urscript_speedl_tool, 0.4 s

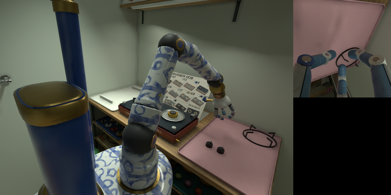R 467 403 743, 48 86 13, 82 -50 29, 29, tips 0 -23 147, 20 11 146, -19 11 147. Base. Camera 527, 2 38 92, 100 -4 0

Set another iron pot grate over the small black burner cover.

speedl(in_tool([-0.117, 0.128, 0.104, -0.16, -0.26, 0.46]), a=5)
rq_move(203)
set_thumb([0.000, 0.000, 0.000])
set_index([0.000, 0.000, 0.000])
set_middle([0.000, 0.000, 0.000])
set_base([0.000, 0.000, 0.000])
